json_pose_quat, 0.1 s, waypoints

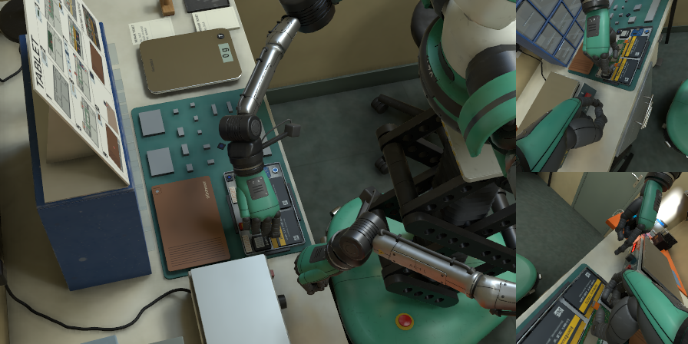R 446 104 19, 0 1 -100, -20 98 0, 10, tips 17 29 107, 18 64 108, 6 43 74, -10 41 66, -22 40 59. L 356 274 71, -26 13 -96, -84 45 29, 0, tips 32 -78 94, 29 -110 121, 5 -41 64, -10 -38 59, -22 -37 55. Base. Camera 603 914 1370, -10 -57 -82, -99 15 1
{"right": {"position": [0.446, 0.104, 0.019], "rotation": [0.001, -0.102, 0.995, 0.002], "gripper": 0.010, "thumb": [0.017, 0.029, 0.107], "index": [0.018, 0.064, 0.108], "middle": [0.006, 0.043, 0.074], "ring": [-0.010, 0.041, 0.066], "little": [-0.022, 0.040, 0.059]}, "left": {"position": [0.356, 0.274, 0.071], "rotation": [0.079, 0.509, -0.848, -0.127], "gripper": 0.000, "thumb": [0.032, -0.078, 0.094], "index": [0.029, -0.110, 0.121], "middle": [0.005, -0.041, 0.064], "ring": [-0.010, -0.038, 0.059], "little": [-0.022, -0.037, 0.055]}, "base": [0.000, 0.000, 0.000]}

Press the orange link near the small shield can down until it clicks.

{"right": {"position": [0.464, 0.091, 0.034], "rotation": [0.001, -0.037, 0.999, 0.002], "gripper": 0.009, "thumb": [0.017, 0.030, 0.106], "middle": [0.006, 0.044, 0.074], "little": [-0.021, 0.040, 0.059]}, "left": {"position": [0.366, 0.226, 0.072], "rotation": [0.084, 0.506, -0.847, -0.140], "thumb": [0.033, -0.077, 0.094], "index": [0.029, -0.111, 0.121], "ring": [-0.010, -0.037, 0.059], "little": [-0.021, -0.037, 0.055]}}
